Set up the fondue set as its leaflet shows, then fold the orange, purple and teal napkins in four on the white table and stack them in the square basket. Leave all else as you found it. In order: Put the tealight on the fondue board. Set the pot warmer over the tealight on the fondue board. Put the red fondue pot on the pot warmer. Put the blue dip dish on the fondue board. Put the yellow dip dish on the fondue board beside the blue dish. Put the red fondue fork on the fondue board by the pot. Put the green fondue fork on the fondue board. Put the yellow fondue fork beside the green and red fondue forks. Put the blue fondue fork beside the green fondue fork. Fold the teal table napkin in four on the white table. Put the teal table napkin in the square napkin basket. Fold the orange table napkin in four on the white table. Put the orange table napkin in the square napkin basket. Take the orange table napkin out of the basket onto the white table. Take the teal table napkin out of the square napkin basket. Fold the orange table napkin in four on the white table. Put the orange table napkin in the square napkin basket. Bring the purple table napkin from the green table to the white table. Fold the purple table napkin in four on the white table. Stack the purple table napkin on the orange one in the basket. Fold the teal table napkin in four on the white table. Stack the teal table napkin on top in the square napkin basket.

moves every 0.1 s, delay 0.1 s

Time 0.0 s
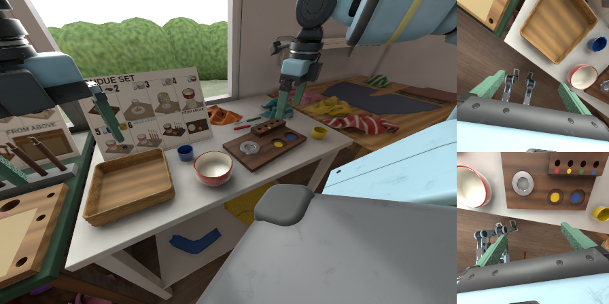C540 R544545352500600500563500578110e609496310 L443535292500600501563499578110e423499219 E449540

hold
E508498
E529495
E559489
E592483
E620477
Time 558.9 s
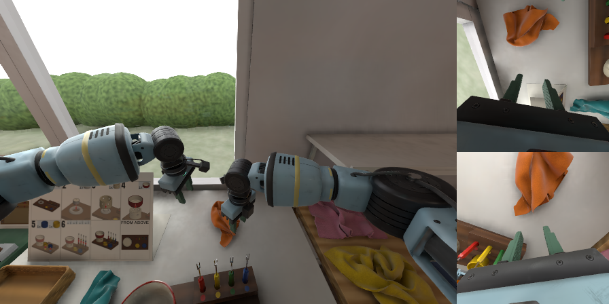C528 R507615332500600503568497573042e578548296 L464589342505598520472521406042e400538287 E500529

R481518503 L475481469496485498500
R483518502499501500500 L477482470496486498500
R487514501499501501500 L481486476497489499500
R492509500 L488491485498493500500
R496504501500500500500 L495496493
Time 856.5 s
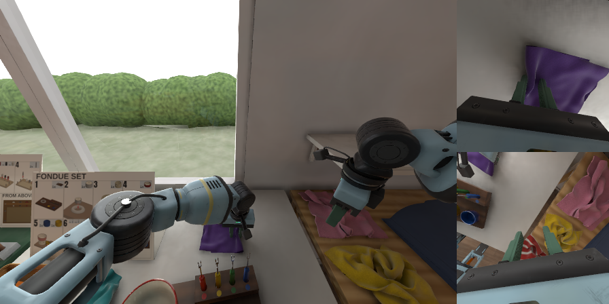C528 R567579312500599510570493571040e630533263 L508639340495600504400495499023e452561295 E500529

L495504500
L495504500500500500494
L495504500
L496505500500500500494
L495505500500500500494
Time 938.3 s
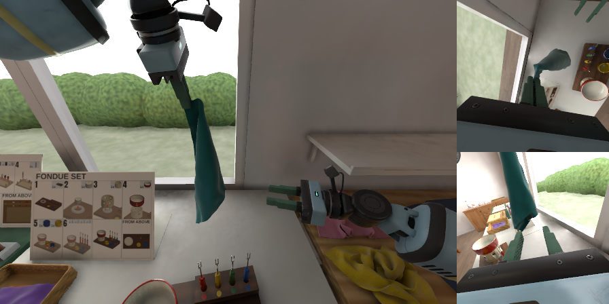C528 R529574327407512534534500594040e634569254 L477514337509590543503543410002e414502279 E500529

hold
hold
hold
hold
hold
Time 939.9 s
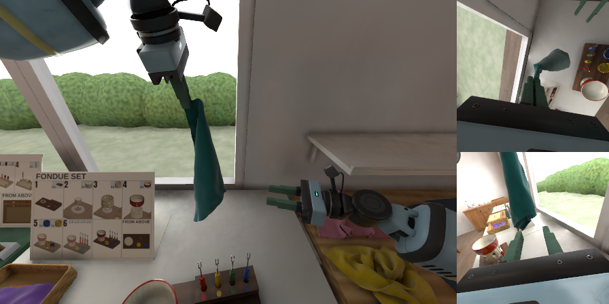C528 R529574327407512534534500594040e634569254 L477514337510590543502543410002e414502279 E500529

L500500502500511500500
L500500502500513500500
L500500501500515499500
L500501501500515499500
L500501502500515500500e496504501
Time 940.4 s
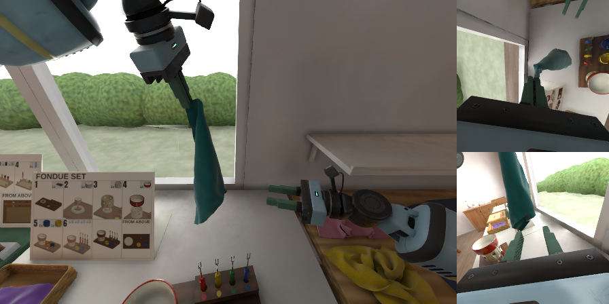C528 R529574328407512534534500594040e634569254 L477514338520590540481543412002e412504280 E500529

L501500502500514500500
L501500501500514500500
L500500501500515500500
L500500501500515500500
L500500501500515500500
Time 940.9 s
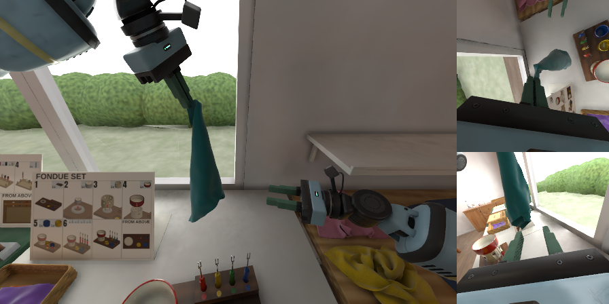C528 R529574327407512534534500594040e634569254 L477514339530590533458543420002e410507281 E500529

L500501501500514500500
L500501501500514500500
L500500501500515500500
L501500501500515500500
L501501501500514500500
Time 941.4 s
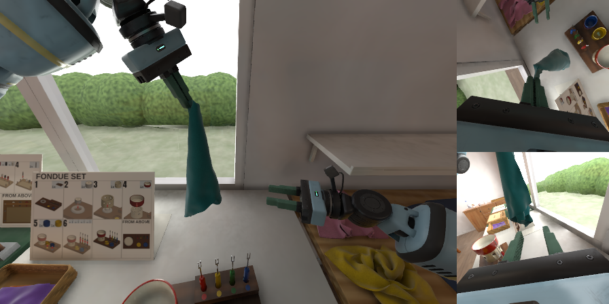C528 R529574327407512534534500594040e634569254 L477514339537590525440544433002e411510283 E500529

L500501501500514500500e504501502
L500500501500514500500
L500500501500515500500
L500500501499515500500
L500500501499514500500
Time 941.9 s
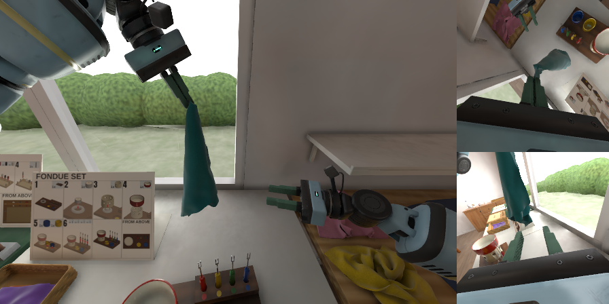C528 R529574327407512534534500594040e634569254 L478515340542590513423543454002e414511285 E500529

L500501501500514500500
L500501501500515500500
L500500501500515500500
L500500501500514500500
L500500501500514500500
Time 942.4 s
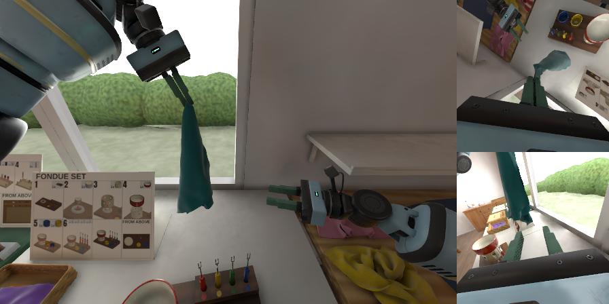C528 R529574327407512534534500594040e634569254 L478515341544590501413543476002e420512287 E500529

L501500501500515500500
L501500501500515500500
L500501501500514500500
L500501501500512500500e518490497
L500501501500510501500e518486494
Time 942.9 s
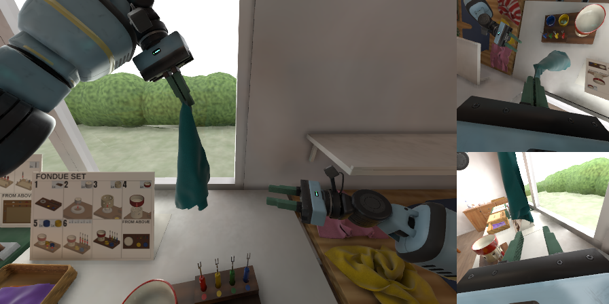C528 R529574327407512534534500594040e634569254 L478515341543589489410544500002e430510288 E500529

L500500501500508500500e519485494
L500500501500506500500e518487493
L499500501500505500500
L499498501501503500500e513495497
Le505497498
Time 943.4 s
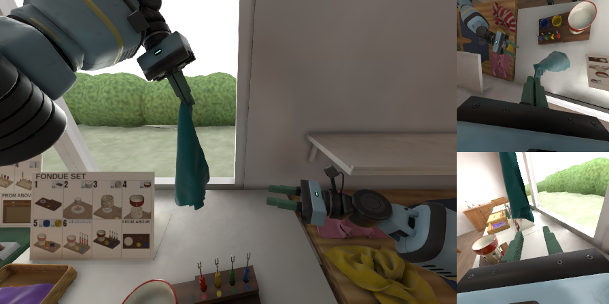C528 R528574327407512534534500594040e634569254 L478515341542589484411544512002e440504285 E500529

hold
hold
hold
hold
hold
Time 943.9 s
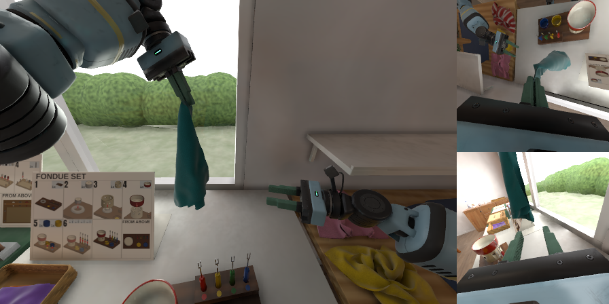C528 R529574327407512534534500594040e634569254 L478515342541590484411543512002e441503285 E500529

hold
hold
hold
hold
hold
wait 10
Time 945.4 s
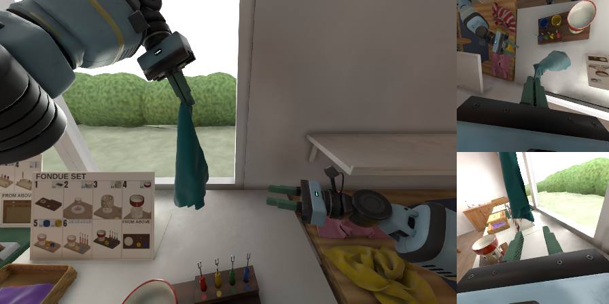C528 R529574327407512534534500594040e634569254 L478515342541590484411543512002e441503285 E500529

hold
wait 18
L500501501503499500500
L500501501506497500500
L499500500509495500500
L500499500511494500500e462492489
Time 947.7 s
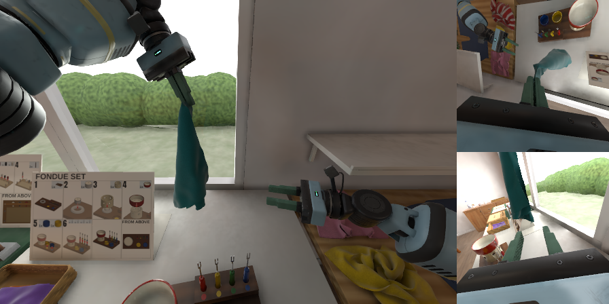C528 R528574327407512534534500594040e634569254 L478515342541590488410542512002e434501283 E500529

L501499501512494501500
L501499501513494501500e470499492
L500499501513494500500
L499499502512494500500
L500499502512494501500
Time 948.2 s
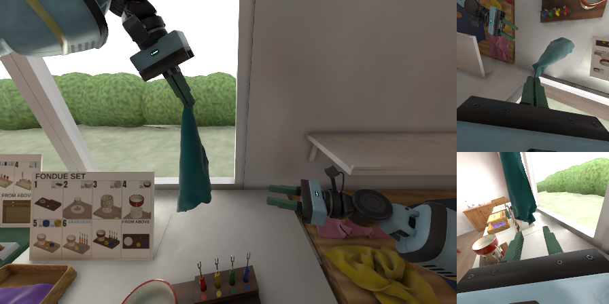C528 R529574327407512534534500594040e634569254 L478515342540591513408539511002e417498278 E500529

L501499501512494501500
L500499501512494501500e482501493
L499498501512495500500e483505496
L499499502512495500500e485506497
L499499501512494501500e488504497
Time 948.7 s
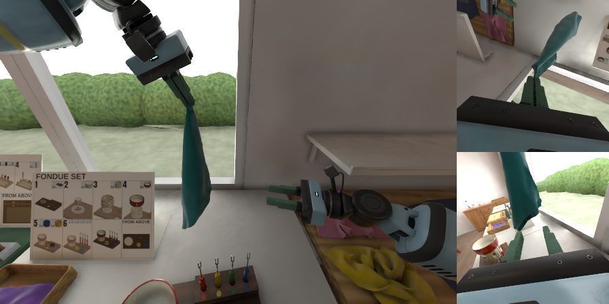C528 R529574327407512534534500594040e634569254 L478514343536585538407535509002e407498274 E500529

L500497500512494501500
L500498501512494501500e491503497
L500498501512494501500
L500498501512494501500e493503498
L500497501512494501500e493504499
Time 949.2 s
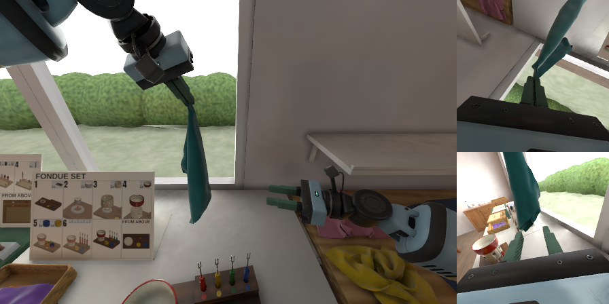C528 R529574327407512534534500594040e634569254 L478513344530576557406533506002e402499272 E500529

L499498501511494501500e494506501
L499499500509495500500
L500499500506497500500
L500499500
hold
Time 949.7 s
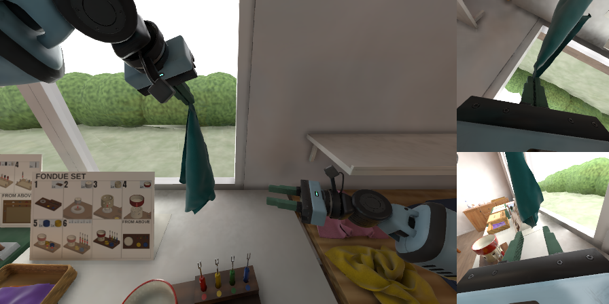C528 R529574327407512534534500594040e634569254 L477512344523564574405531502002e399501271 E500529

hold
hold
hold
hold
hold
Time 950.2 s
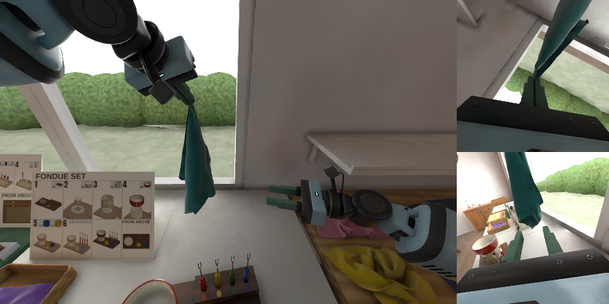C528 R529574327407512534534500594040e634569254 L477512344522563575405531502002e399501271 E500529

hold
hold
hold
hold
hold
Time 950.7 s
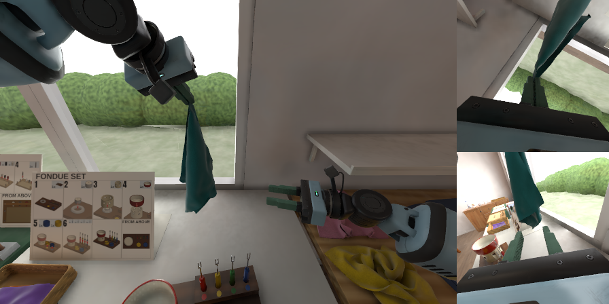C528 R529574327407512534534500594040e634569254 L477512344522563575405531502002e399501271 E500529

hold
hold
hold
hold
hold
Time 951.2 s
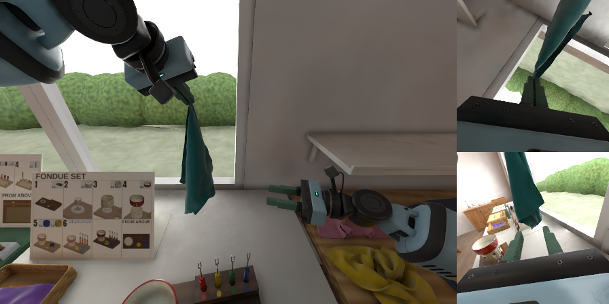C528 R529574327407512534534500594040e634569254 L477512344522563575405531502002e399501271 E500529

hold
hold
hold
hold
hold
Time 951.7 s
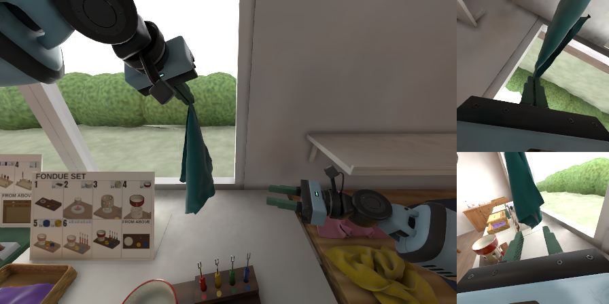C528 R529574327407512534534500594040e634569254 L477512344522563575405531502002e399501271 E500529

hold
hold
hold
hold
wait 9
R498500500500499500500 L500500498501503500500
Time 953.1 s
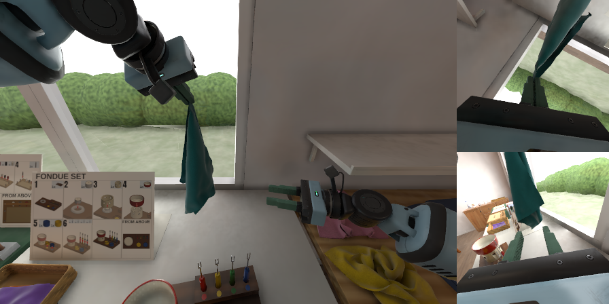C528 R529574327407512534534500594040e634569254 L477512344522563575405531502002e399501271 E500529

R496499499500498500500 L499500496501506500500
R495498498500497500500 L499500495500509500500
R494498498500496500500 L499500494500512500500
R493499498500496500500 L500500493500513500500
R493499498500496500500 L500500493499513500500
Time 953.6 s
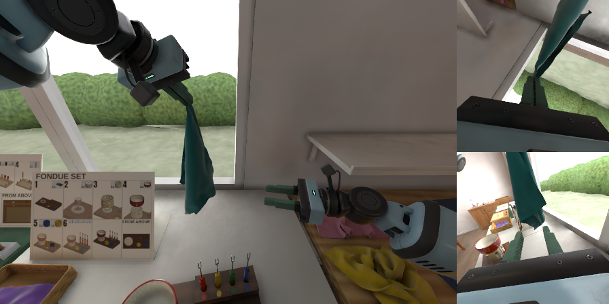C528 R526574327405512529529500596040e633569256 L477512342533562571406530517002e395504271 E500529

R493498498500496500500 L500499492500513500500
R493498498500496500500 L499500492500513500500
R493498498500496500500 L499500493500512500500
R492499497500496500500 L500500493500512500500
R492499497500496500500 L500500493500513500500
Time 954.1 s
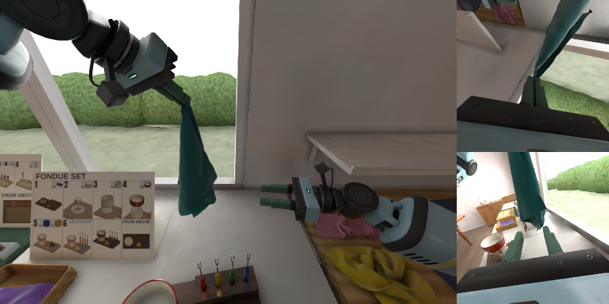C528 R522573326403512522522500598040e630571259 L477512337548562561413530538002e390510270 E500529

R493499497500496500500 L499500492499513500500
R493499498500496500500 L499500492499513500500e494507499
R492499498500495500500 L500500493500513500500
R492499497500495500500 L500500493500513499500
R492499497500495500500 L500500493500512499500
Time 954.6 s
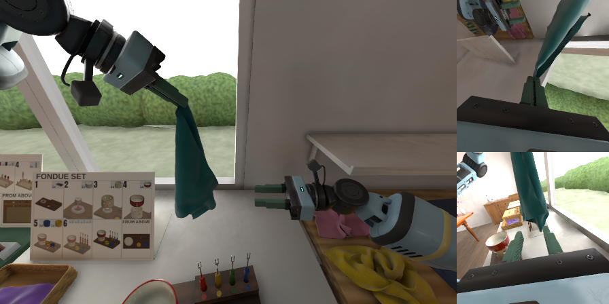C528 R518572324402512514514500599040e627572262 L477512333561563548424530558002e386514270 E500529

R493498497500494500500 L499500492500512500500
R492498496500494500500 L499500492500513500500
R492499496500494500500 L499500493500513500500
R492500497500494500500 L499500493500513500500
R492499497500494500500e493499508 L500500492500513500500e501504503
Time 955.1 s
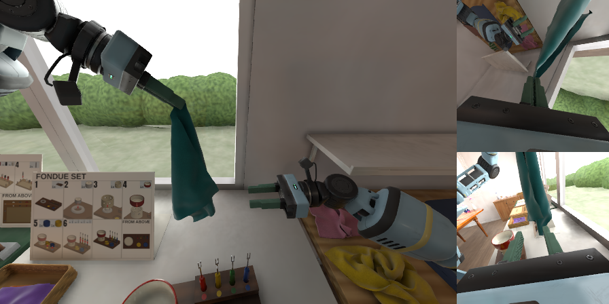C528 R514572322401512504504500600040e624573266 L476512330570562534438530572002e385519272 E500529

R492499497500495500500e494498508 L500501492499512500500e503505505
R492499496500495500500 L501499492500512500500e509518515
R493500497500495500500e496501504 L501500493500512500500e518536527
R494499498500495500500e492501507 L500500494500511500500e527543532
R493500497499495500500 L500500495500511500500e538544533
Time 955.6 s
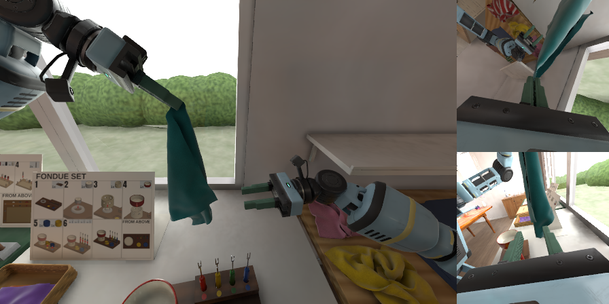C528 R510571321401512494493499600040e620573270 L476512325576563516458530585002e389528279 E500529

R494499497500495500500 L499499495500509500500e543538529
R495499497500496500500 L499500496500507500500e540529522
R497500498 L499501498500504500500e530518514
Le516508507
hold
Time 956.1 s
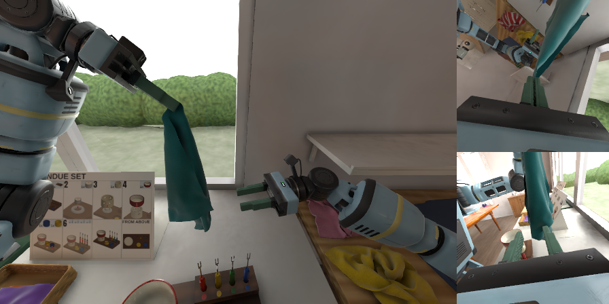C528 R507571319402512487487500599040e616574273 L475512323578562506469530590002e408546291 E500529

hold
hold
hold
hold
hold
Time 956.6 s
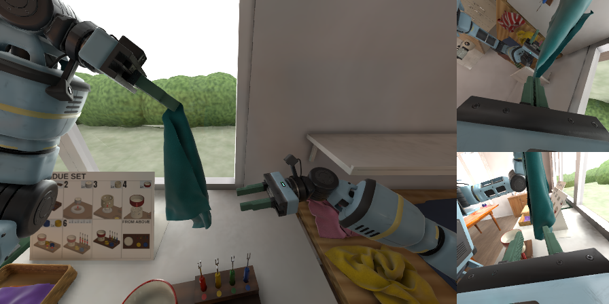C528 R507571319402512487487500599040e616574273 L476512323578562506469530590002e409546292 E500529

hold
hold
hold
hold
hold
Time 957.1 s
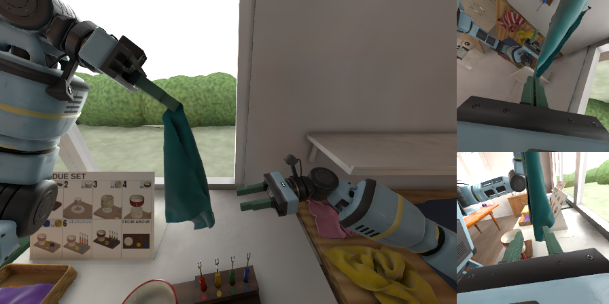C528 R507571319402512487487500599040e616574273 L476512323578562506469530590002e409546292 E500529

hold
hold
hold
hold
hold
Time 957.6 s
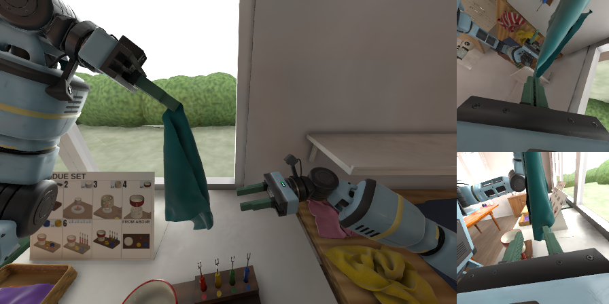C528 R507571319402512487487500599040e616574273 L476512323578562506469530590002e409546292 E500529

hold
hold
hold
hold
hold
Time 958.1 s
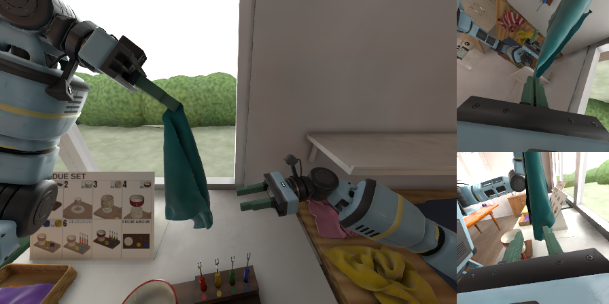C528 R507571319402512487487500599040e616574273 L476512323578562506469530590002e409546292 E500529

hold
hold
hold
hold
hold
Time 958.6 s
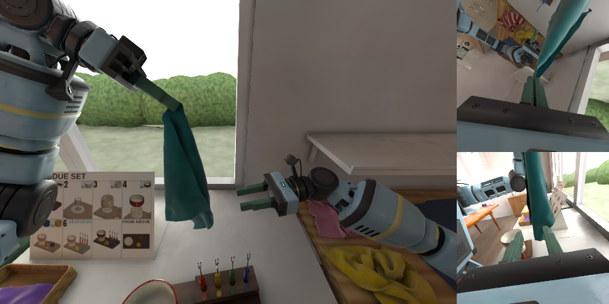C528 R507571319402512487487500599040e616574273 L476512323578562506469530590002e409546292 E500529

hold
hold
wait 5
R496500497500500500497
R491500494500500500494
R486501492
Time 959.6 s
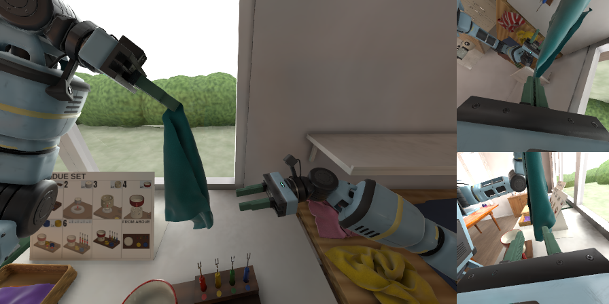C528 R506571318402512487487500599034e616574273 L476512323578562506469530590002e409546292 E500529

R484502490500500500497
R482503490
R482503492
R482502494e492499507
R482502494e492498507
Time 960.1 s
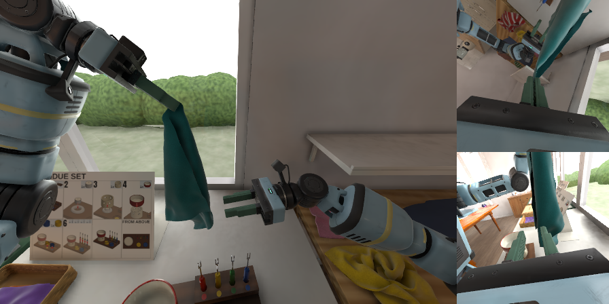C528 R497572314402512487487500599031e613575275 L476512323578562506469530590002e409546292 E500529

R486502496
R490501498
R495501499
hold
hold
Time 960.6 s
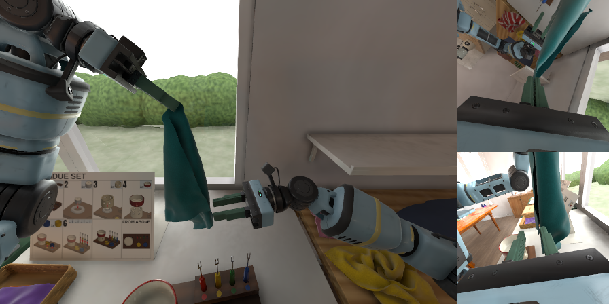C528 R492573312402512487487500599031e610575278 L476512323578562506469530590002e409546292 E500529

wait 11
R498500500
R496501499
R494502499
R493502498
R492502499
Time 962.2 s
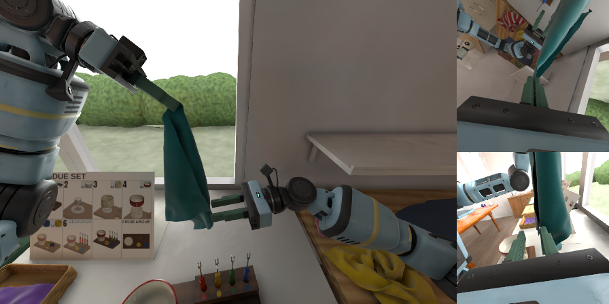C528 R490573312402512487487500599031e609575278 L476512323578562506469530590002e409546292 E500529

R492501500
R493501502
R493501502
R492501502
R492501503
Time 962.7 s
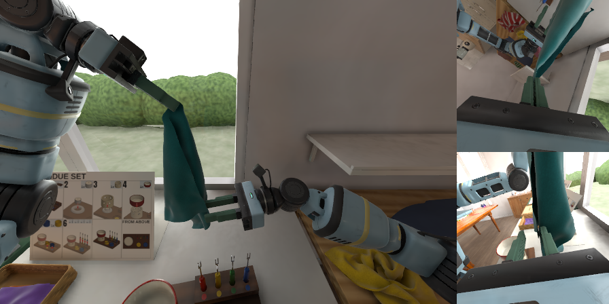C528 R486574312402512487487500599031e606576280 L476512323578562506469530590002e409546292 E500529

R494501502
R496501501
hold
hold
hold
